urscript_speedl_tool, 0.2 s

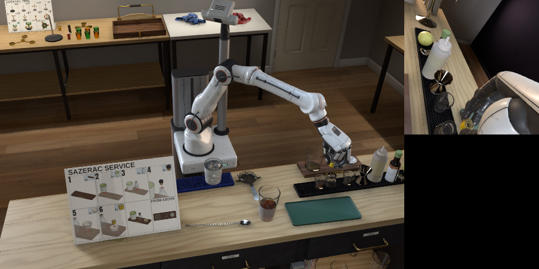R 571 1152 1423, -1 100 0, 82 0 -58, 15, tips 21 46 177, 34 83 179, 9 82 178, -15 61 79, -31 59 72. Base. Camera 1305, 0 58 82, 100 0 0

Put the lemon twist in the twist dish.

speedl(in_tool([0.242, 0.032, -0.072, 0.01, -0.02, 0.10]), a=5)
rq_move(255)
set_thumb([0.000, 0.000, 0.000])
set_index([0.000, 0.000, 0.000])
set_middle([0.000, 0.000, 0.000])
set_ring([0.000, 0.000, 0.000])
set_little([0.000, 0.000, 0.000])
set_base([0.000, 0.000, 0.00])
